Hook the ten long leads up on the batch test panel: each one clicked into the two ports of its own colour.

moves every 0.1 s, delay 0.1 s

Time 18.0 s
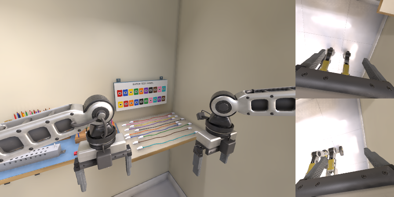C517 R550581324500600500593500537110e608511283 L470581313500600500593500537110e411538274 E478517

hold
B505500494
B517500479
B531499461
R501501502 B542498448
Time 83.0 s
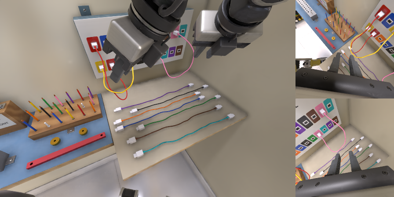C546 R542540332507577564599501487026e600488264 L484540306449583523545503589025e442472287 E509546

R542535504499514499500e513514497 L518535493502490502500
R539537506499514499500e509514501 L516537495502490502500
R536538509499515500500e506515505 L514538497502490502500
R535539512499516500500 L512539500502489502500
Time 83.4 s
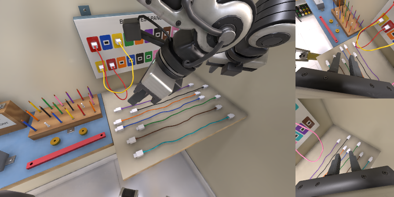C546 R560555334521578559594501466026e606495262 L491556303443580518531501595025e457477291 E509546

R531539514499516500500 L510539504502489502500
R528538517499515500500 L508538508501488503500
R523537519500515500500 L505536512501487503500e517532518
R519535522500516500500 L502533515501486503500e509535520
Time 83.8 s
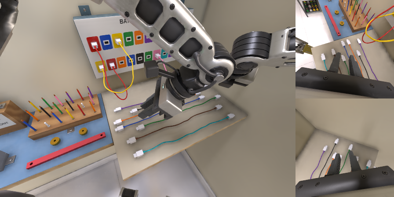C546 R573572340534579552584500445026e607503268 L495572305437577509513500599025e469487296 E509546

R512531525499517500500 L497530521500485502500e500538522
R507526528499517500500 L493527525499483502500e495537521
R501519530500518500500 L489521526499482501500
R496514530501518500500 L486515526500482501500
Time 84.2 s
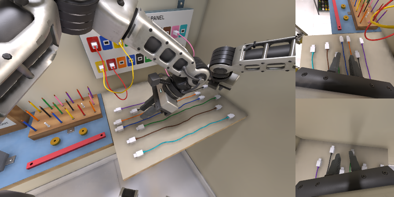C546 R578585351546579541567499426026e599511279 L493585314434575492489500599025e471503305 E509546

R493510528501518500500 L484510524500483501500
R493508527500517500500 L485508522500484500500
R495506522500513500500 L488506517500487500500
R497504515501509500500 L491504512500491500500
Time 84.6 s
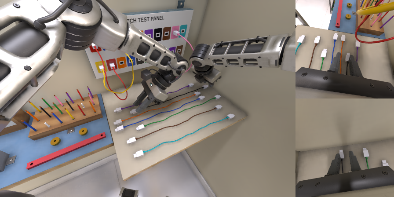C546 R575589363554579528546500411026e584519290 L487589324437574476464500593025e466511309 E509546

R499501508501505500500 L495502506
L498501502501499500500
hold
L501499500500500500500
